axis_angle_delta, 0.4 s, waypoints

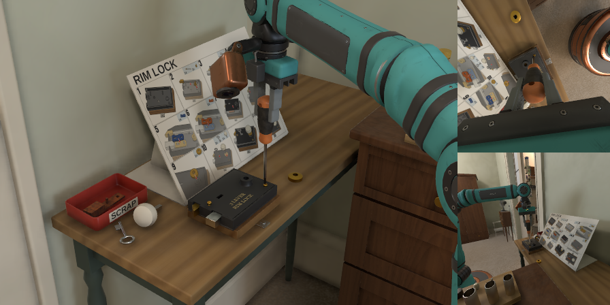R 716 16 225, 1 0 -100, -96 -27 -1, 31. Base. Camera -200 497 725, 79 -35 -50, -40 -92 1

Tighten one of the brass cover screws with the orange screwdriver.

position: -0.3 -0.1 -0.5; rotation: -0.01 0.01 1.00 38.4; gripper: 0.0
base: 0.0 0.0 0.0
